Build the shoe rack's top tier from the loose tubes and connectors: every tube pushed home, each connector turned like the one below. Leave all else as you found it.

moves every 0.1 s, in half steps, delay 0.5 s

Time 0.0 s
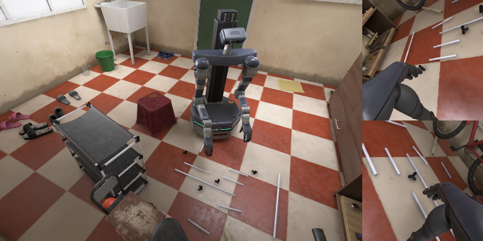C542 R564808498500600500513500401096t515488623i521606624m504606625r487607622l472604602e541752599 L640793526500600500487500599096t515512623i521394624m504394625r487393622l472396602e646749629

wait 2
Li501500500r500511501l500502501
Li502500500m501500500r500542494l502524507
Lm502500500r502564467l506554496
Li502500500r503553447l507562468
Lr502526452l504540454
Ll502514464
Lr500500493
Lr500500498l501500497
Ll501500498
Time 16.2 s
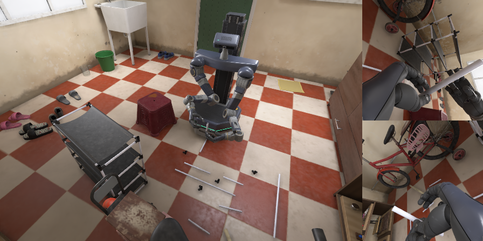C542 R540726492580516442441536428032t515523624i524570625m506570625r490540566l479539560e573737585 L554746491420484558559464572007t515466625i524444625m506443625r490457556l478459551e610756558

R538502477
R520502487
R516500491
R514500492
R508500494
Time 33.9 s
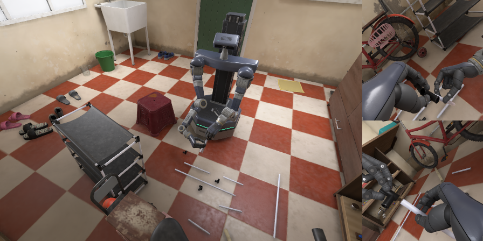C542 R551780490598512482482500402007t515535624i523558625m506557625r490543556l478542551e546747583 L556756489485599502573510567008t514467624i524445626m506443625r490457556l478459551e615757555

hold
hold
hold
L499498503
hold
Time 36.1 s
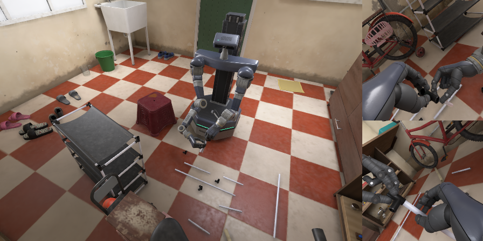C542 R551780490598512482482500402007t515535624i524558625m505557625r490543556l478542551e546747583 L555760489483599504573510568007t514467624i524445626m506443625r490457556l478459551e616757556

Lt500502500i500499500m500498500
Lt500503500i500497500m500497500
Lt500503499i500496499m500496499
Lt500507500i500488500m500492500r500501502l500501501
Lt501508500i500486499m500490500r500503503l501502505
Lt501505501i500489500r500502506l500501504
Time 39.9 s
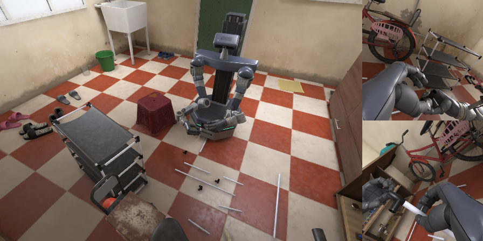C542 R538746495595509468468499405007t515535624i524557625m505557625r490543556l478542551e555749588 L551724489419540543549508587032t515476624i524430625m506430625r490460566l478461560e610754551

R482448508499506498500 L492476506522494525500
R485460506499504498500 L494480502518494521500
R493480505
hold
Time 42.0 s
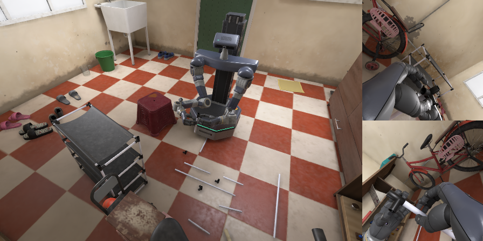C542 R530726498592506461461499408007t515535624i524557625m505557625r490543556l478542551e555745583 L539712495409492539540499592032t515476624i524430625m506430625r490460566l478461560e610758564

hold
hold
Lt500496500i500505500m500505500
hold
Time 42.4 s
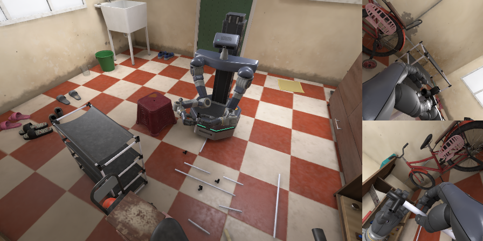C542 R530726498592506461461499408007t515535624i524557625m505557625r490543556l478542551e555745583 L539712494411491545545499589032t515476624i524430625m506430625r490460566l478461560e609757561

Lt500496500i500506500m500505500
Lt500496500i500506500m500505500
Rt502519493i498491496 Li500506500m500505500
Lt500497500i500506500m500505500
Lt500496500i499506500m500505500
Li499506500m500505500
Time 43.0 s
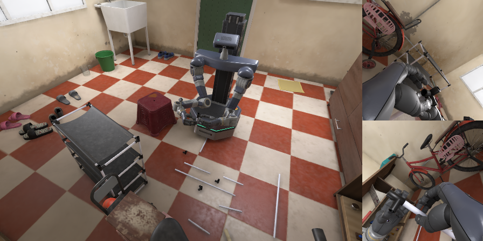C542 R530726498592506461461499408007t515535624i524557625m505557625r490543556l478542551e555745583 L539712494411491546546499589026t515474624i524433626m506433625r490460566l478461560e609757560

Rt502521492 Lt500496500i500506500m500505500
Ri498490497 Lt500501500i500501499m500505500
Rt503521492 Lt500493498i499504498m500502498
Lt502481494i498509496m500507496r500500498l501499498
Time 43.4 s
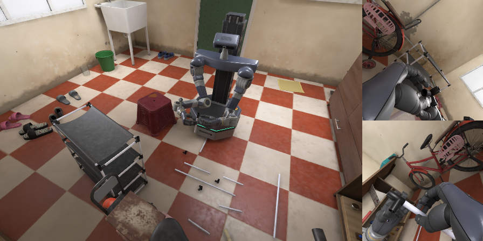C542 R530726498592506461461499408007t515535624i524557625m505557625r490543556l478542551e555745583 L539712494411491545546499589016t515470624i524440626m506439625r490460566l478461560e609757560

Lt502475491i498511496m500508495r500500497
Rt502520493i498491496 Lt502478492l501500497
Li497512496m499510495r500500497l501500497
Rt502518494m500491496 Lr500500497
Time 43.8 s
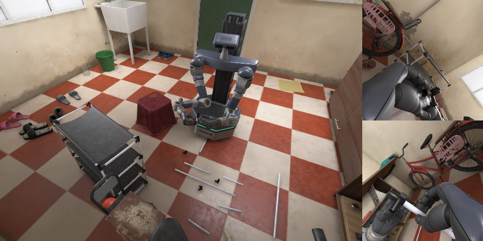C542 R530726498592506461461499408007t515535624i524557625m505557625r490543556l478542551e555745583 L539712494411491545546499589010t515469625i524444626m506444626r490460566l478461560e609757560

Ri499492497 Ll500500498
Lr500500497l500500498
hold
Li497512495r500499497l500499498
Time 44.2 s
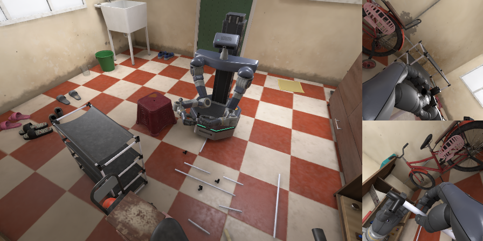C542 R530726498592506461461499408007t515535624i523557625m505557625r490543556l478542551e555745583 L539712494411491545546499589007t515466624i525445625m507443625r490460563l479460558e609757560

hold
Rt502517494m500492496
Lr500499498l500499498
Ri499493497 L501496502
L501492502
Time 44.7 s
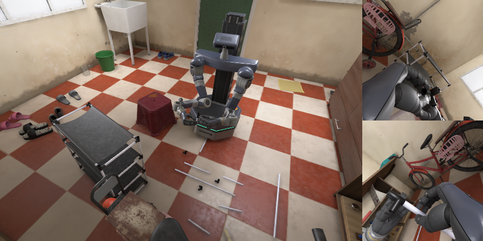C542 R530726498592506461461499408007t515535624i524557625m506557625r490543556l478542551e555745583 L539712494411491545546499589007t515466624i524445626m506444625r490460559l479461554e609757560

Rt501516494 L500488500t503479492r499498499l500499499
Rt501517494 L500486500
L503482501t504476491i496513494m500511494
Rt501518493i498492497m499491495 L503482501t503479493i496512495m500510495
L500480500
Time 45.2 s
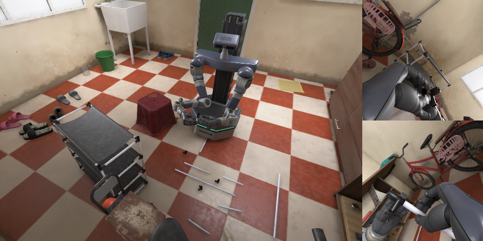C542 R530726498592506461461499408007t515535624i524557625m506557625r490543556l478542551e555745583 L539712494411491545546499589007t515466624i525445626m506444625r490459557l478459552e609757560

Rt502519493 L500476500t503479492
Rt502520493i498491497m500490496 L503478501
Rt502521492i498490497m500489495
hold
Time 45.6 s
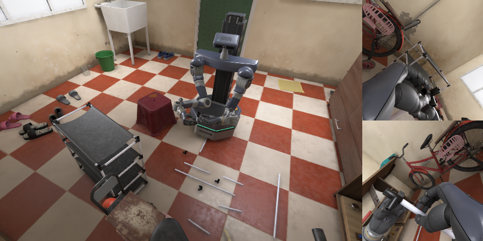C542 R530726498592506461461499408007t515535624i524557625m506557625r490543556l478542551e555745583 L539709494411491545546499589007t515466624i524445626m506444625r490457556l478458551e608756559

hold
R498492501t502518493i498491496m499490495 L497484499486500497500
R494484502499498498500t502517494 L495470498471500493500
R494482502501498497500i499492497m499491496 L494464501464500492500
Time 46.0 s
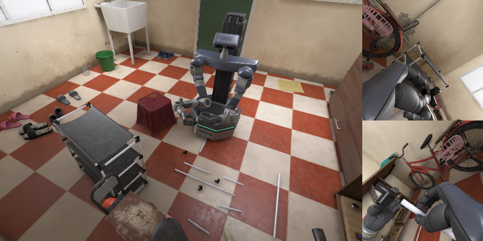C542 R530726498592506461461499408007t515535624i524558625m506557625r490543556l478542551e555745583 L539705493411491546546499589007t515466624i523444626m506444625r490457556l478458551e606755557

R494482502501498497500 L493464503464502492500
R495482504502496499500t501518493i499491497m500491495 L494464501465500493500
R497482503502496499500 L494464501465500493500
R497482503 L494464501465500493500
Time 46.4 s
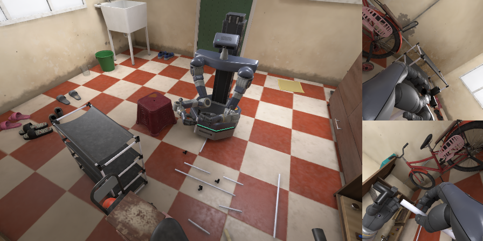C542 R530725498592506461461499408007t515535624i523558625m506557625r490543556l478542551e555745583 L539704493411494546546502589007t516466624i523444626m506444625r490457556l478458551e606754556

R495482504501498497500e497488484 L494464502465500493500e482476473
R494482502501496497500 L493464503465500493500
R496482502 L493464503465500493500
R497482503502498499500 L494466501465500493500
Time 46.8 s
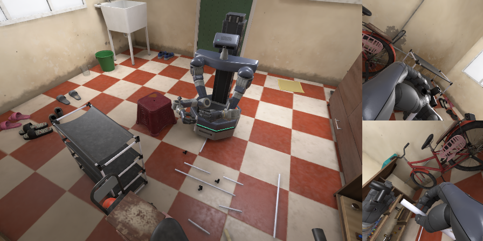C542 R529722498593505463463501407007t515535624i524558625m506557625r490543556l478542551e554744581 L538697493412512545547523585007t516466624i523444626m506444625r490457556l478458551e603750549

R497482503502496499500 L494466502465500493500
R496482502501496497500 L493466503464500492500
R497482503 L493466503464500492500
R495482504499498498500 L493464503465500493500
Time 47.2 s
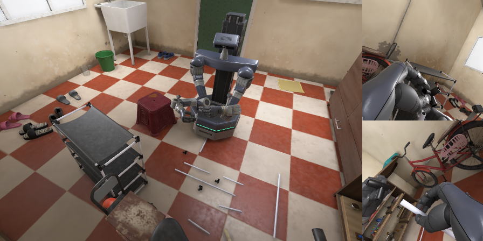C542 R528718499594504465465502406007t515535624i524558625m507557625r490543556l478542551e553741578 L537691493413527541548540578007t516466624i523444626m506444625r490457556l478458551e599746543

R494482502502496499500 L494464502465500493500
R496482502502496499500 L494466502465500493500
R497482503501498497500 L493466505465500493500
R495482504501498497500 L493466505465500493500
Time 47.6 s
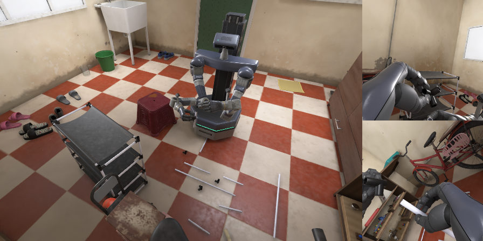C542 R527714499595503468468504405007t515535624i524558625m507557625r490543556l478542551e551740575 L535683493415544530552558562007t516466624i523444626m506444625r490457556l478458551e598740537

R495482504502496499500 L493468505465500493500
R497482503 L493468503465502493500
R496482502501498497500 L493466503465502493500
R496482502501496497500 L493466505465500493500
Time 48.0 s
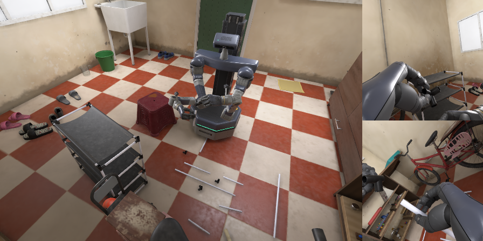C542 R527710500595503470470505405007t515535624i524558625m507557625r490543556l478542551e549738573 L534676492418555517556570545007t516466624i523444626m506444625r490457556l478458551e597734531

R497482503 L493468505465500493500
R495482504499498498500 L493472505465500493500
R495482504501496497500 L494474507465500493500
R497482503 L493478509465500493500
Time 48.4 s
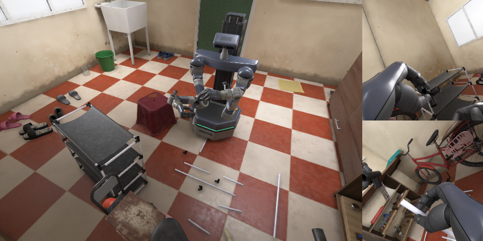C542 R526707500596502472472506404007t515535624i524558625m507557625r490543556l478542551e548736571 L532670492421562501560576525007t516466624i523444626m506444625r490457556l478458551e596728526

R496482502502498499500 L494486511465500493500
R494482502502498499500 L496492515465500493500
R495482504501496497500 L494496516465500493500t502480493i498513495
R497482503 L493500518465500493500
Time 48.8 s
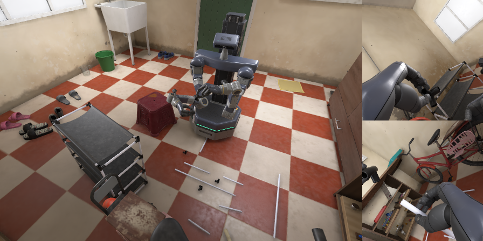C542 R525703501597500474474507404007t515535624i524558625m507557625r490543556l478542551e546734569 L531663492425564484565576504007t516466624i523444626m506444625r490457556l478458551e596722522

R497482503502496499500 L494502518465500493500
R497482503 L494502518465500493500
R494484502501498497500 L494502518466500491500
R496482502501498497500e484498498 L494504518466500491500
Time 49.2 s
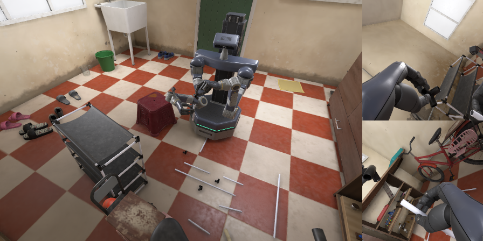C542 R524699501597500476476509403007t515535624i524558625m507557625r490543556l478542551e544731567 L529660494429562467569571484007t516466624i523444626m506444625r490457556l478458551e596719520

R497482503499496498500e480502500 L494504518465502493500
R495484504e480502500 L494504518465502493500
R497482503501498497500e482498499 L494502516465500493500
R497480503502496499500e482498499 L494502516465500493500
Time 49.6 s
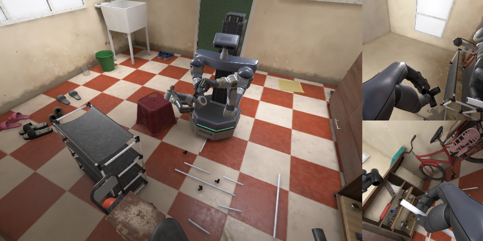C542 R523696502598499479479510403007t515535624i524558625m507557625r490543556l478542551e542729565 L528660497432555451573560466007t516466624i525445626m506444625r490457556l478458551e598719519

R497482503502496499500e481496497 L496504515465500493500
R494484502501498497500e482498499 L496504515465500493500
R497482503501498497500e482498499 L494504518465502493500
R497482503501496497500t502518494e482498499 L494504516464500492500
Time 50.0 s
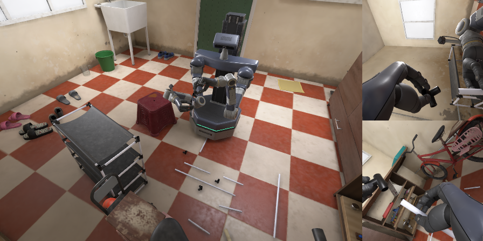C542 R522692502598498481481511402007t515535624i524558625m507557625r490543556l478542551e539729564 L527661500435544438576544452007t516466624i525445626m506444625r490457556l478458551e599720519

R497484503e482496499 L496504515468500492500
R497490503e489498500 L498500510481500495500
R499496503500500500500
R500498500
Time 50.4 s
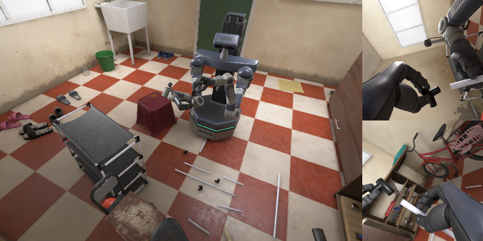C542 R521688503598497483484512402007t515535624i524558625m507557625r490543556l478542551e535728564 L525661502437529428578525442007t516466624i525445626m506444625r490457556l478458551e601721519

hold
L501500502
L503504503
Rt502517494i498492497m499491496 L506508504501500502500
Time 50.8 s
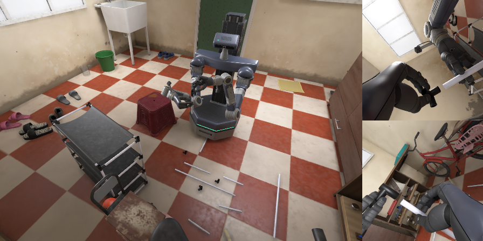C542 R520685503599496485486513402007t515535624i524557625m507557625r490543556l478542551e532728564 L524661505438516423579508439007t516466624i525445626m506444625r490457556l478458551e602722519

L506510504503500501500
L506510504
L503506503
hold
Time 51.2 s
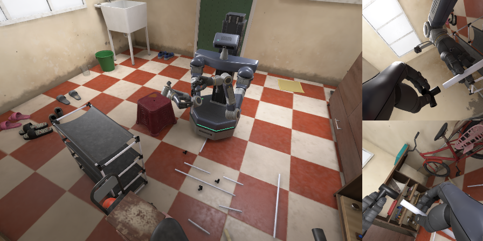C542 R520685503599496485486513402007t515535624i524557625m507557625r490543556l478542551e532728564 L524661505438516423579507439007t516466624i525445626m506444625r490457556l478458551e602722519

hold
hold
L500502500
L500504500
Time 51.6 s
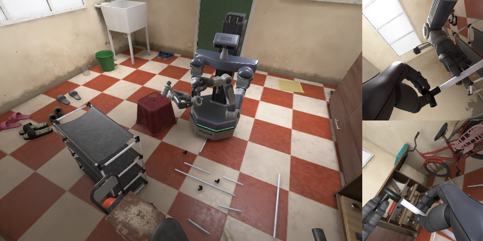C542 R520685503599496485486513402007t516535624i523558625m506557625r490543556l478542551e532728564 L525663505438516423579509439007t516466624i525445626m506444625r490457556l478458551e603724519

L500504500
L501504502
L502504504
L502504504
L501504502
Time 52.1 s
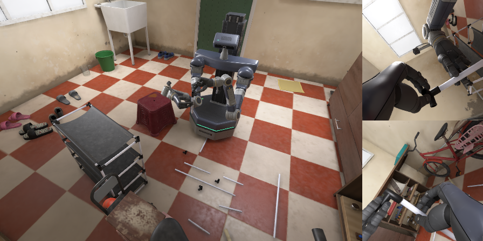C542 R520685503599496485486513402007t516535624i523558625m506557625r490543556l478542551e532728564 L525664505438516423579509439007t516466624i525445626m506444625r490457556l478458551e604725520

L501504502
Lt503479492
hold
R501498502
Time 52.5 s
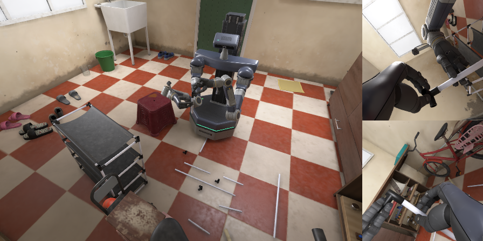C542 R520685503599496485486513402007t515535624i523558625m506557625r490543556l478542551e532728564 L525665505438516423579509439007t516466624i525445626m506444625r490457556l478458551e604726520

hold
hold
L501504502
L501506502
Lt503478492i496513494
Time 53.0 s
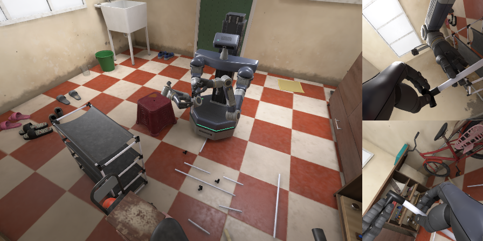C542 R520685503599496485486513402007t515535624i523558625m506557625r490543556l478542551e532728564 L525666505438516423579509439007t516466624i525445626m506444625r490457556l478458551e604727521

L501504502t504475490i496515493m499512494
L501506502t504472488i496516492m499513493
Lt505471487i496517492m499514492
L499504503502500499500
hold
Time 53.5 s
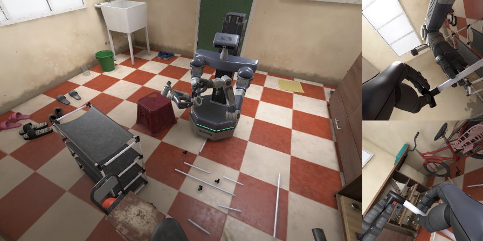C542 R520685503599496485486513402007t515535624i523558625m506557625r490543556l478542551e532728564 L525667506438516423579509439007t516466624i525445626m506444625r490457556l478458551e605727521

hold
L500504500
hold
hold
